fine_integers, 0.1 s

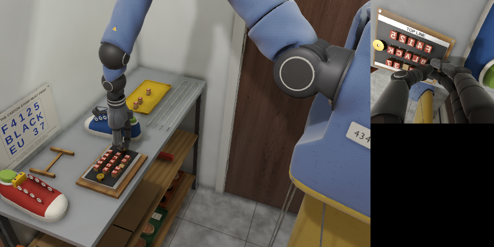R 273 -750 893, 0 0 -100, -84 -54 0, 0, tips 0 -8 176, 15 5 177, -15 5 178. Base. Camera 856 -39 1670, -64 -47 -60, -61 80 2
27284,-75005,89300,27571,-15001,-14,0,0,-817,17561,1517,490,17739,-1517,476,17765,0,0,0

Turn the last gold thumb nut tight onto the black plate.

27100,-74878,89336,30133,-8810,-25,0,0,-656,17493,1517,435,17729,-1517,383,17666,-3,0,-1
